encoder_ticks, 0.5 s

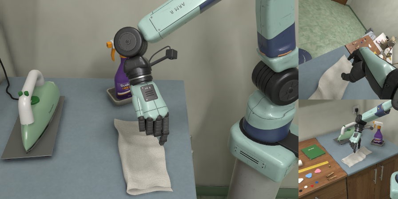R joints -61 18 -4 104 -142 -73 59, 139 394 111, 1 0 -100, -95 30 -1, 33, tips 15 14 124, 15 81 126, 7 43 75, -10 40 66, -21 39 60. Camera -288 812 635, 60 -56 -57, -68 -73 0
1350,2255,2008,3232,435,1221,2719,33,15,14,124,15,81,126,7,43,75,-10,40,66,-21,39,60

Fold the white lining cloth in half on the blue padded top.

1394,2176,1953,3319,492,1313,2831,33,15,14,124,15,81,126,7,43,75,-10,40,66,-21,39,60
